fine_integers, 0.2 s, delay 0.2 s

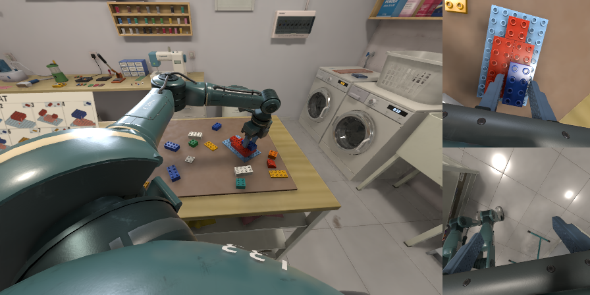R 301 -413 229, 0 0 -100, 0 -100 0, 110. L 523 320 55, 3 23 -97, 99 -16 -1, 40. Base. Head 45 41. Camera 89 59 457, 53 53 -66, 71 -71 0
30149,-41339,22930,-31411,-4,2,11000,52278,32013,5462,-22657,-19201,-2646,3955,0,0,0,7840,7190

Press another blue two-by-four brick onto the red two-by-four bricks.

30147,-41334,22923,-31411,-7,-2,11000,52275,31994,6670,-22944,-18918,-2644,3951,-9,-1,1,7838,7190
